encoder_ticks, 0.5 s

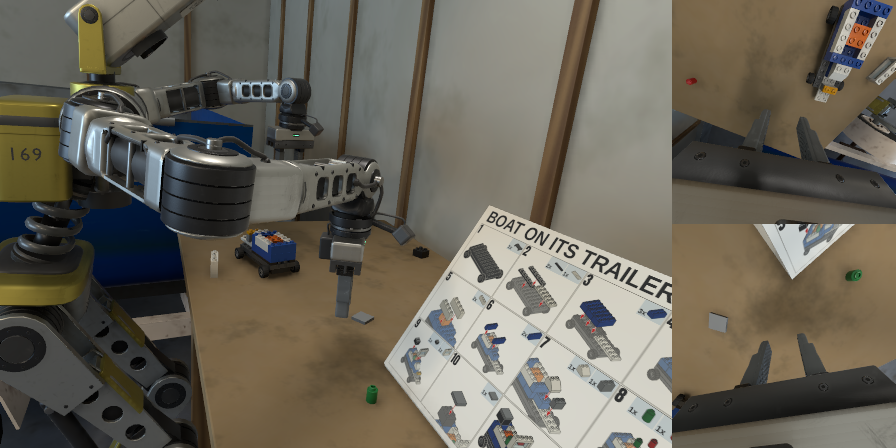R joints 81 70 -85 110 86 -87 67, 405 -323 86, 0 0 -100, -44 -90 0, 37. L joints 103 43 -93 101 100 -98 -18, 441 193 197, -2 7 -100, -97 -26 0, 38. Torso joints 335. Base. Camera 118 -970 419, 36 89 -27, 93 -35 9
2964,2840,1078,3296,3021,1059,2805,37,3225,2538,987,3193,3181,936,1849,38,335,0,0,2048

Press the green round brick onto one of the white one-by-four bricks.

2913,2953,1086,3147,3035,1114,2219,37,3249,2527,1022,3034,3193,899,1712,38,335,0,0,2048
